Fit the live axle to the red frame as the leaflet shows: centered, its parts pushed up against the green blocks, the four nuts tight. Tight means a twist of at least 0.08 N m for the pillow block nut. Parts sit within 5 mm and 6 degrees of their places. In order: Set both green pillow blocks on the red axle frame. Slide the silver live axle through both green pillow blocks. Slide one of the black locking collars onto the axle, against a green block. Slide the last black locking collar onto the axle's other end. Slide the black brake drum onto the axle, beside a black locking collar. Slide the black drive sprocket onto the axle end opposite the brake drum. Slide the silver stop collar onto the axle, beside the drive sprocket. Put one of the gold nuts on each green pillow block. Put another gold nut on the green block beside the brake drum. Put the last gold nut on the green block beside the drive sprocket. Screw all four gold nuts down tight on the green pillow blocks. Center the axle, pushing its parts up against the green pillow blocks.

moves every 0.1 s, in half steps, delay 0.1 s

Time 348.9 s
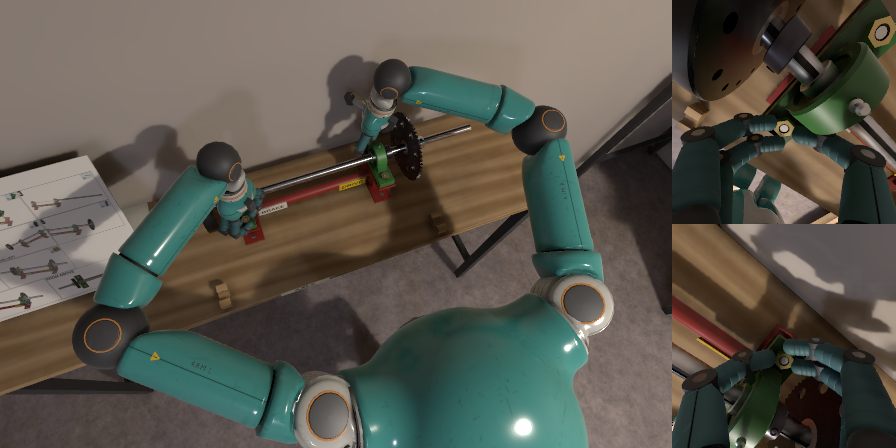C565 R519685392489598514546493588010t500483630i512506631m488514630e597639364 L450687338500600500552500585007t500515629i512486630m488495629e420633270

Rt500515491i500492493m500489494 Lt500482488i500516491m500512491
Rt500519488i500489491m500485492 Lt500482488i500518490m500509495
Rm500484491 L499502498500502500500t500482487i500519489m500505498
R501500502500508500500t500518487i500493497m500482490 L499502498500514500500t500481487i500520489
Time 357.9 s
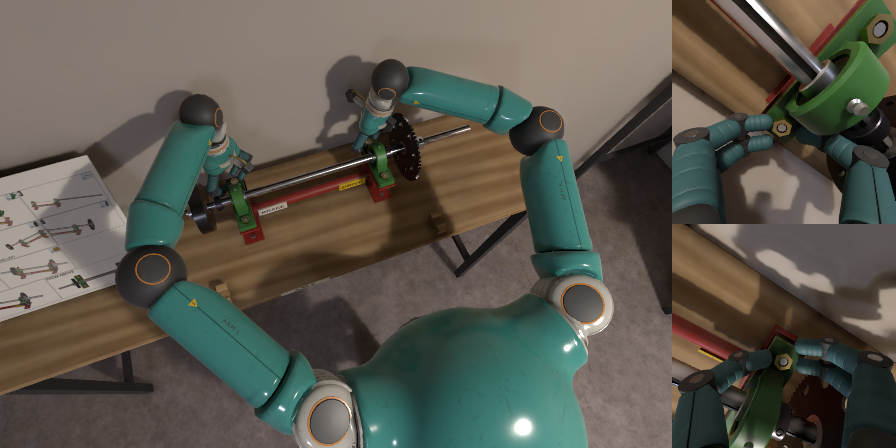C565 R519685393491598515558493581022t500479630i512519631m488520631e596639364 L439687364500600500447500415022t500520629i512481630m488482630e433628290

Rt500505500i500495500m500494500 Li500505500
Rt500504500i500495500m500494500 Lt500497500i500501500m500505500
Ri500495500m500494500 Lt500497500i500499500m500505500
Rt500498499i500495500m500499499 Lt500497500m500505500
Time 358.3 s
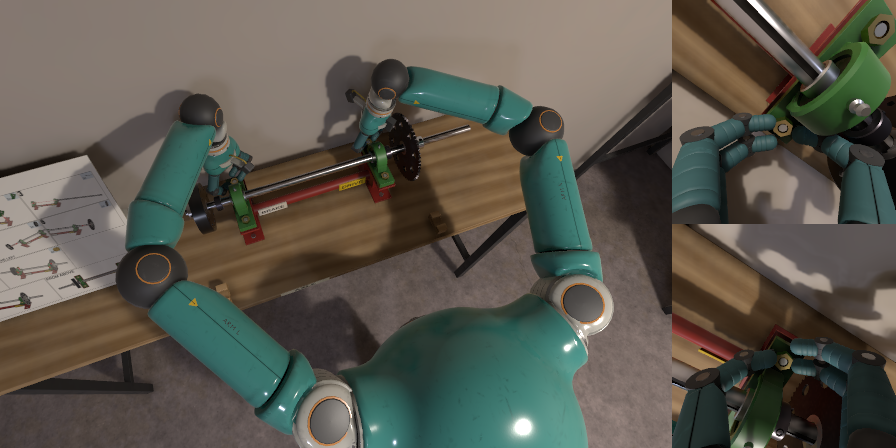C565 R519685393491598515558493581012t500485630i512513631m488514632e596639364 L439687364500600500447500415013t500516630i512484631m488487631e433628290

Ri500495500 Lt500496500m500505500
Rt500498499i500495500 Lt500496500m500505500
Ri500495500 Lt500501500m500505500
Rt500505498i500498498m500496498 Lt500498498i500504499m500502499
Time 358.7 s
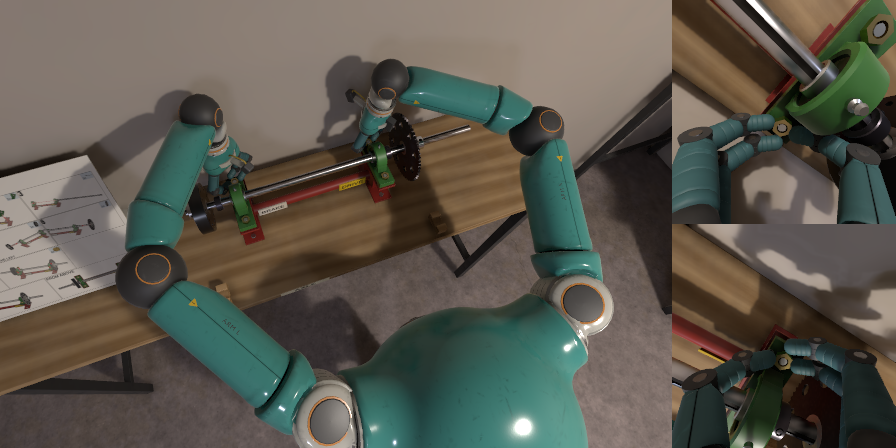C565 R519685393491598515558493581011t500483629i512508631m488514631e596639364 L439687364500600500447500415009t500513630i512483631m488492631e433628290

Rt500512494i500494495m500490495 Lt500491493i500510495m500506495
Rt500518489i500490491m500485491 Lt500484489i500515492m500510492
Rt500514492i500492495m500487493 L500500500500502500500t500483488i500515491m500511492
R501500502500504500500i500495498m500485492 L501498502500514500500t500482488i500517491m500509495
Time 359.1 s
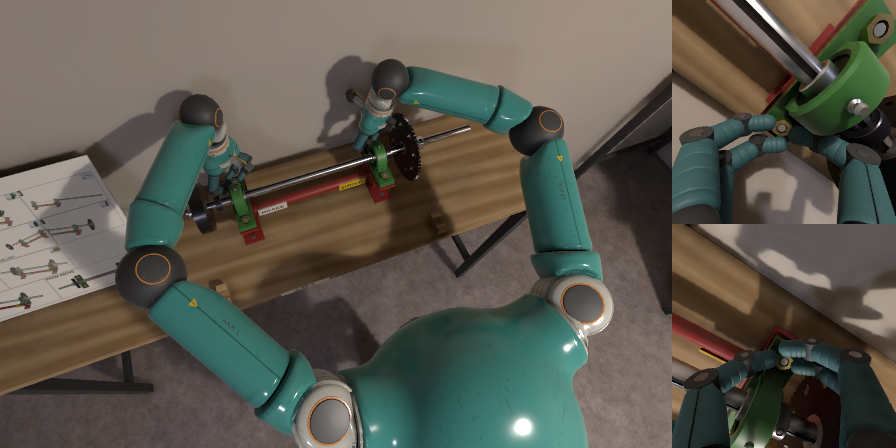C565 R519685393491598515558493581005t500486629i512502626m488514631e596639364 L439687364500600500447500415004t500512629i512484630m488498627e433628290

R501502502500510500500t500515491m500482491 L502498504500526500500i500518491
R501502502500512500500t500516489i500497499m500481490 L502500504500532500500i500519490
R501502502500512500500t500517488i500496498m500480489 L504500503500534500500t500482487i500520489m500506496
R502502504500512500500t500517487m500479487 L505500504500534500500
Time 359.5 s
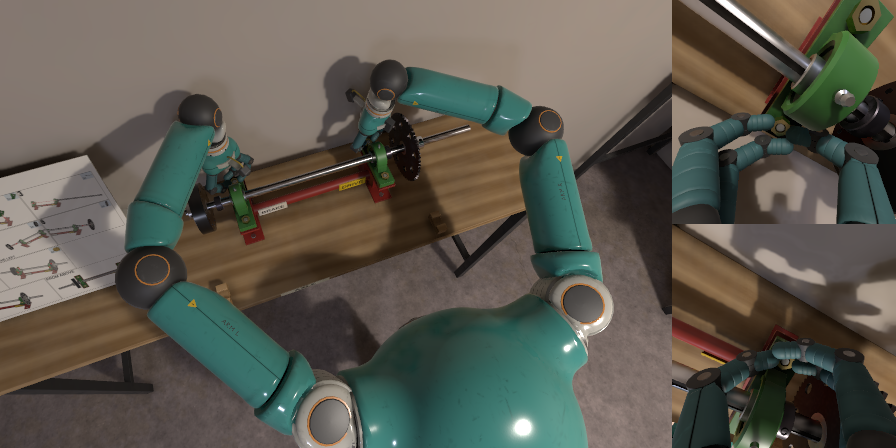C565 R519685393492598516562493578002t500487629i512498625m488515632e596639364 L439687364500600500435500424001t500511629i512483631m488502625e433629290

R502502504500514500500t500518487i500494497m500477487e495492498 L505500504500534500500
R502502504498514501500 L505500504500534500500
R502502504498512501500 L505500504500534500500
R504502503500512500500 L506500503500534500500
